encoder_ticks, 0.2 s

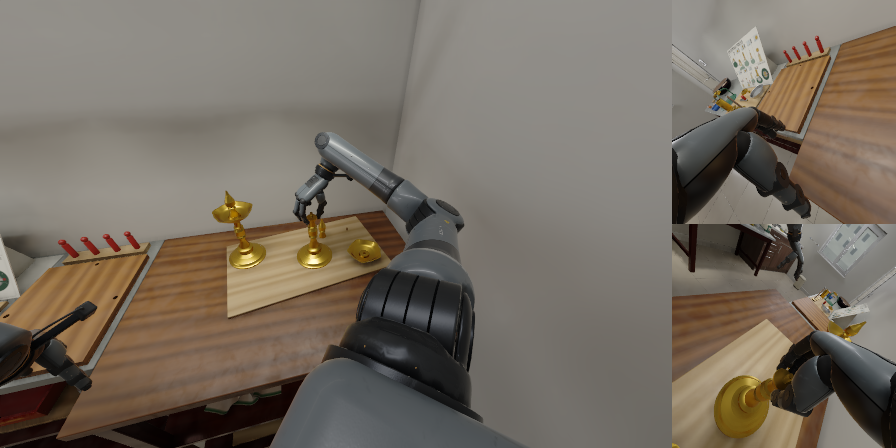R joints -13 74 31 86 108 -92 -65, 408 -582 189, -1 0 -100, 58 81 0, 26, tips 17 26 123, 25 68 125, 6 68 124, -13 40 63. L joints 83 40 -75 87 -124 71 -110, 607 -19 159, 0 0 -100, -100 0 0, 96, tips 17 13 122, 29 -106 123, 6 -107 125, -18 -107 121. Torso joints 711. Base. Head -65 38. Camera 88 -79 619, 33 -72 -61, -91 -42 0
1900,2891,2403,3026,3273,996,1312,26,17,26,123,25,68,125,6,68,124,-13,40,63,2987,2507,1194,3040,635,2857,797,96,17,13,122,29,-106,123,6,-107,125,-18,-107,121,711,0,0,2048,1308,2477

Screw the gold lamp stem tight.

1784,2845,2493,3154,3188,1124,1542,11,19,41,119,24,58,122,6,62,122,-13,40,60,2987,2509,1194,3043,634,2857,798,96,17,13,122,29,-106,123,6,-107,125,-18,-107,121,712,0,0,2048,1308,2477
